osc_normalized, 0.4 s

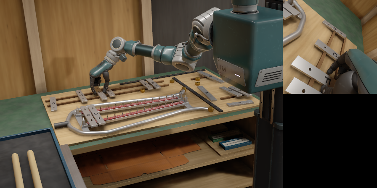R 309 -701 31, 6 -1 -100, 100 -5 6, 15, tips 15 26 125, 15 69 126, 6 43 74, -10 40 66, -21 39 60. Base. Camera 783 994 692, -34 -86 -37, -92 39 -5

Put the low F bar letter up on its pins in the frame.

[0.002, 0.000, -0.003, 0.000, 0.000, 0.000, 1.00, 0.001, 0.042, 0.000, 0.001, -0.035, 0.000, 0.000, 0.000, 0.000, 0.000, 0.000, 0.000, 0.000, 0.000, 0.000, 0.000, 0.000, 0.000]
